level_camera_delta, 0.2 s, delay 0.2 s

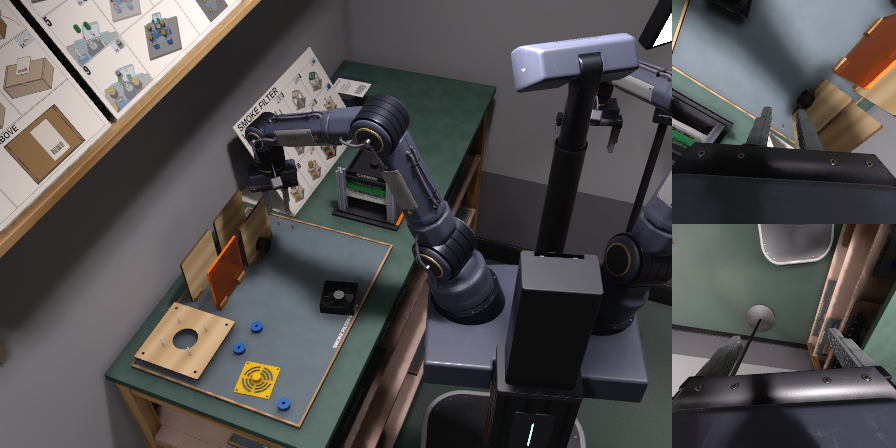R 510 1072 1320, 0 100 0, -99 0 15, 110. L -217 1158 1256, 0 100 0, -99 0 -15, 31. Base. Camera 1345, -5 70 71, 100 7 0

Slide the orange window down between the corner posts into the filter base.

R500500500 L432495441500533500496 B500500500
